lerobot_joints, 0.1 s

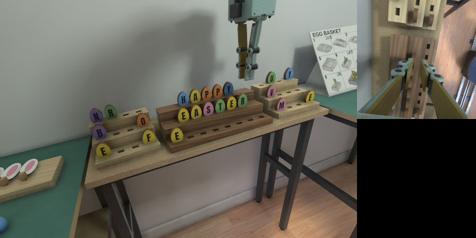R joints 12 45 85 1 50 78, 891 -173 986, 0 1 -100, -100 0 0, 21. Torso joints 143. Base. Camera 370 234 1144, 86 -24 -44, -32 -94 -11
{"j1.pos": 11.6, "j2.pos": 45.3, "j3.pos": 85.2, "j4.pos": 0.7, "j5.pos": 49.8, "j6.pos": 78.2, "grip.pos": 12, "t1.pos": 142.7, "forward.pos": 0.0, "left.pos": 0.0, "turn_left.pos": 0.0}

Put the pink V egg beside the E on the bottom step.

{"j1.pos": 14.7, "j2.pos": 46.6, "j3.pos": 81.8, "j4.pos": -0.1, "j5.pos": 51.5, "j6.pos": 75.6, "grip.pos": 12, "t1.pos": 142.7, "forward.pos": 0.0, "left.pos": 0.1, "turn_left.pos": 0.0}
